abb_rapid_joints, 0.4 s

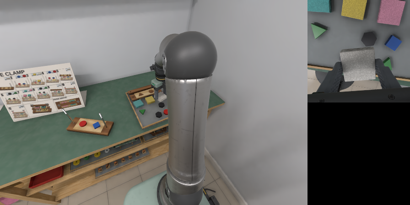R joints 9 17 -9 105 3 58 -36, 489 -135 904, 0 0 -100, 28 -96 0, 57. Torso joints 380. Base. Camera 7 118 1393, 64 -28 -72, -39 -92 0
MoveAbsJ [8.9,16.6,-9.2,105.4,2.7,58.3,-35.7], vmax, fine, tool0;
g_MoveTo 57.0;
Set_torso [380.1];
Set_base [0.0,0.0,0.0];

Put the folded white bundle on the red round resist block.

MoveAbsJ [0.9,14.4,-4.2,104.8,1.1,60.8,-30.7], vmax, fine, tool0;
g_MoveTo 49.2;
Set_base [0.0,0.3,0.0];
